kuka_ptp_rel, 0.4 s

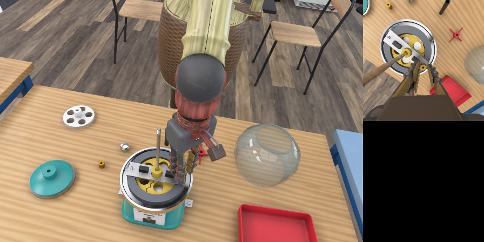R joints -8 36 29 70 0 45 138, 708 101 887, 1 0 -100, -77 64 0, 24. Torso joints 262. Base. Camera 1051 134 1422, -68 -11 -73, -26 96 9

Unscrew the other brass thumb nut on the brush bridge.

PTP_REL {A1 -0.11, A2 0.15, A3 -0.14, A4 -0.18, A5 -0.40, A6 0.36, A7 23.95}
GRIP(7.8)
